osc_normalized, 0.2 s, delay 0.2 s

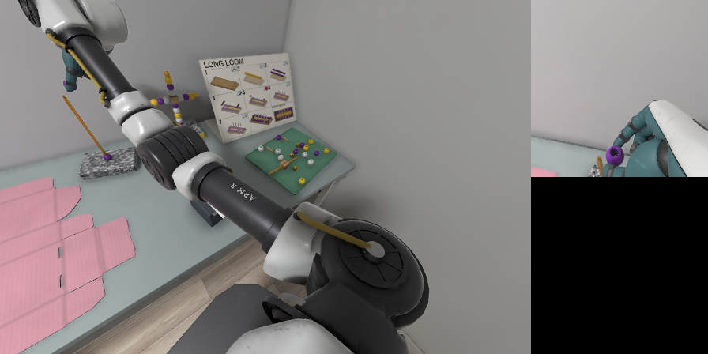R 795 -144 287, 21 56 -81, 94 -35 0, 11, tips 15 27 125, 15 63 126, 6 43 72, -10 40 65, -21 40 59. Base. Head -51 43. Camera 118 -67 534, 35 -57 -75, -77 -63 12

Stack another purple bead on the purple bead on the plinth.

[0.027, 0.071, -0.041, 0.000, 0.000, 0.000, 0.81, 0.000, 0.000, 0.000, 0.000, 0.000, 0.000, 0.002, -0.001, 0.006, 0.000, 0.000, 0.000, 0.000, 0.000, 0.000, 0.000, 0.000, 0.000, 0.000, 0.000]
